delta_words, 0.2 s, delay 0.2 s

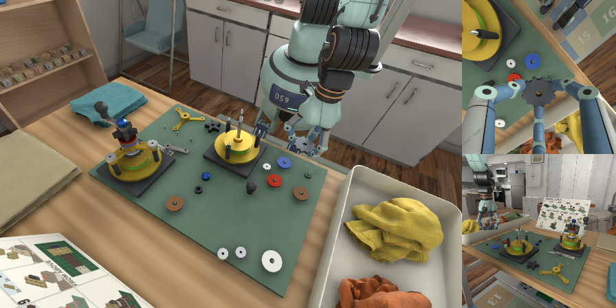R 234 418 420, 0 100 -1, 97 0 -26, 47, tips 0 -32 146, 27 15 146, -27 15 146. Base. Camera 553, 6 75 66, 100 -8 0

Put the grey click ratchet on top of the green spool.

R left 75 up 54 away 27 tipaway 0 close 14t500511496i484492494m514493495 B500500500
